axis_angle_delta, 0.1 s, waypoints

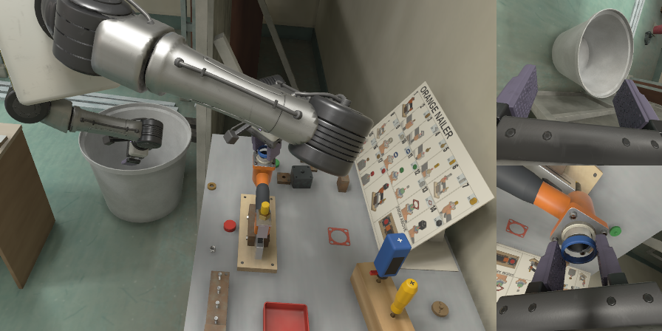R 411 -180 225, 13 4 -99, -26 97 0, 39. L 161 236 -11, -25 65 -72, 38 75 54, 94. Base. Camera -57 -832 891, 40 62 -67, 87 -48 8

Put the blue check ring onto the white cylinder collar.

right position: -0.1 0.0 -0.3; gripper: 2.9
left position: 0.0 0.0 0.0; rotation: -0.76 -0.61 -0.21 0.4
base: 0.0 0.0 0.0
